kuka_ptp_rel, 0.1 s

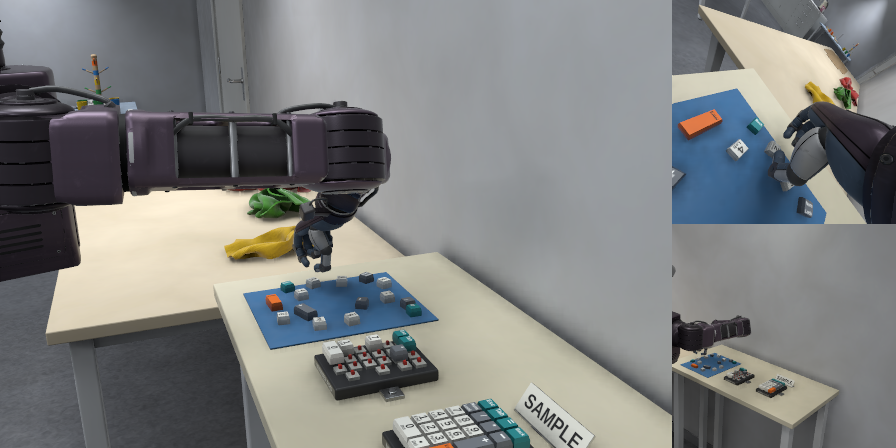R joints 86 17 -106 79 117 -43 -47, 497 73 31, 0 0 -100, -7 100 0, 11, tips 15 23 90, 14 57 92, 5 36 62, -8 34 55, -18 33 50. Torso joints 668. Base. Camera -20 -859 428, 50 82 -29, 85 -53 -4

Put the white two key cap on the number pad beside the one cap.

PTP_REL {A1 -0.17, A2 -0.31, A3 0.10, A4 -0.49, A5 0.02, A6 -0.10, A7 -0.15}
